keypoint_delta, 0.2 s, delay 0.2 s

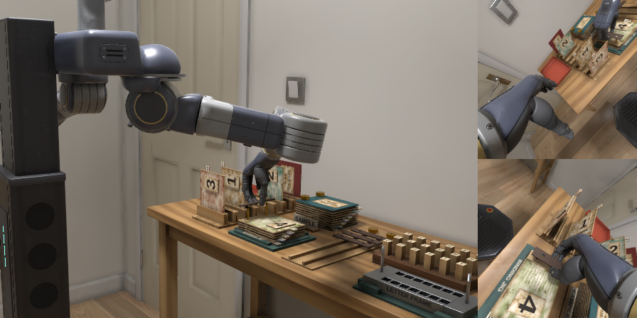R 58 363 1390, 10 99 -13, -63 16 76, 17, tips 15 32 124, 24 64 125, 6 64 125, -10 41 59, -22 42 51. L -266 184 1586, -10 99 -7, -92 -12 -37, 96, tips 15 12 123, 21 -106 124, 4 -106 125, -13 -107 122, -28 -104 102. Base. Camera 443, 0 18 98, 100 -2 0

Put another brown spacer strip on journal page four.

R500508500491503512510498490t502512496i499494498m500494498r500500500l501499501 L500500500 B500500500
